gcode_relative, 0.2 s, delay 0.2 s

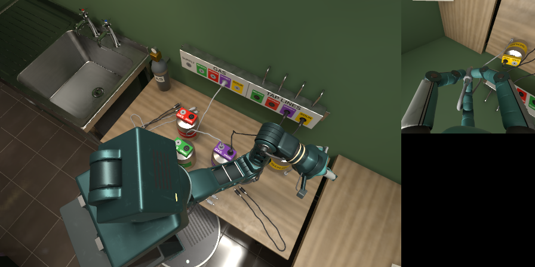R 520 -166 571, 60 -32 -73, 1 92 -40, 12, tips 0 -14 148, 14 8 149, -11 7 149. Base. Camera 105 -143 1293, 20 35 -91, 84 -54 -2

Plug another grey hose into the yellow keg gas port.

G91 G1 X0.0 Y0.0 Z0.0 A0.0 B0.0 C0.0 S41.7
